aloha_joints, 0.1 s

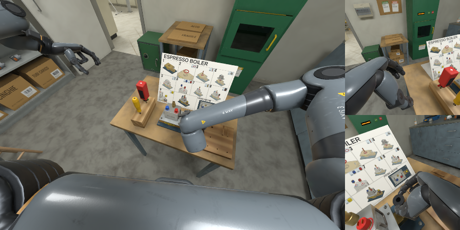R joints 82 45 -100 128 -152 95 15, 454 -62 929, 63 42 -65, 42 -89 -17, 13, tips 16 25 123, 25 64 125, 6 45 64, -14 43 56. L joints 104 98 -112 82 151 -54 -19, 577 434 1114, -10 -49 -87, -98 21 0, 61, tips 17 -8 124, 27 -85 125, 6 -86 124, -13 -40 67. Torso joints 693. Base. Head 5 56. Camera 121 7 1436, 56 5 -83, 9 -100 0
[1.810, 1.706, -1.954, 1.436, 2.643, -0.944, -0.338, 0.63, 0.017, -0.008, 0.124, 0.027, -0.085, 0.125, 0.006, -0.086, 0.124, -0.013, -0.040, 0.067, 1.423, 0.790, -1.742, 2.235, -2.661, 1.658, 0.270, 0.14, 0.016, 0.025, 0.123, 0.025, 0.064, 0.125, 0.006, 0.045, 0.064, -0.014, 0.043, 0.056, 0.693, 0.000, 0.000, 0.000, 0.093, 0.977]

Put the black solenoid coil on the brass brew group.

[1.810, 1.706, -1.954, 1.436, 2.642, -0.943, -0.337, 0.63, 0.017, -0.008, 0.123, 0.027, -0.085, 0.125, 0.006, -0.086, 0.124, -0.013, -0.041, 0.066, 1.413, 0.783, -1.751, 2.224, -2.674, 1.653, 0.275, 0.00, 0.019, 0.041, 0.120, 0.024, 0.048, 0.120, 0.006, 0.045, 0.064, -0.014, 0.043, 0.056, 0.693, 0.000, 0.000, 0.000, 0.093, 0.977]
